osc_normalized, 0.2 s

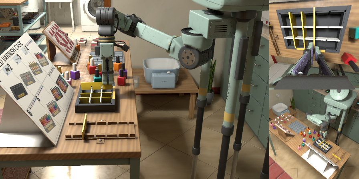R 621 79 77, 2 17 -99, -18 -97 -17, 3. Base. Camera 790 1277 562, -21 -89 -40, -97 22 1

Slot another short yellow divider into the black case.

[-0.007, 0.002, -0.026, -0.001, -0.013, 0.001, 1.00, 0.000, 0.000, 0.000]
